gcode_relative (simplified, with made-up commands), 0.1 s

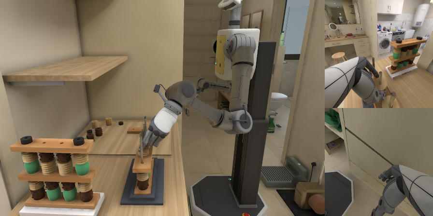R 222 -246 842, -38 0 -93, 93 2 -38, 104, tips 9 -10 133, 25 112 135, 7 113 135, -11 113 131. L 525 680 1045, 54 -11 -84, -15 -99 4, 20, tips 15 -26 133, 17 -77 136, 7 -48 67, -11 -46 60. Base. Camera 446 1361 1400, 2 -95 -31, -100 -2 -1

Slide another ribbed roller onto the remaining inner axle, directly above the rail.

T1 G91 G1 X0.3 Y-0.1 Z-0.1
T2 G91 G1 X-14.5 Y2.7 Z2.4 A0.0 B0.0 C0.0 S22.8
T2 M100 (thumb) -0.1 3.0 0.2
T2 M100 (index) 0.4 -2.6 -0.7
